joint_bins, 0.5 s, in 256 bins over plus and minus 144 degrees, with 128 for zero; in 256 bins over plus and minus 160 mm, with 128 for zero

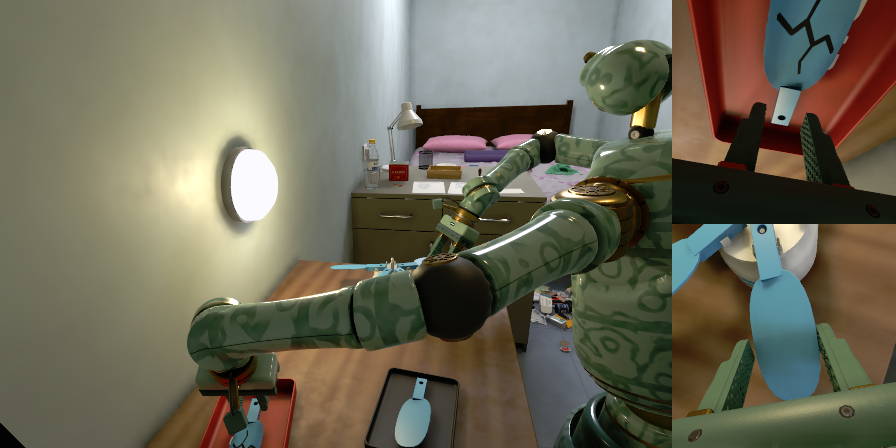R joints 108 15 -107 106 -123 50 23, 489 87 849, 23 51 -83, 91 -42 -1, 55. L joints 101 90 -104 58 -81 83 -107, 414 680 823, 30 -26 -92, 67 75 1, 32. Torso joints 214. Base. Camera -99 898 1317, 73 -59 -34, -64 -76 -5

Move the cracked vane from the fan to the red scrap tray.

128 128 128 128 128 128 128 127 130 139 134 149 118 131 138 73 128 128 128 128
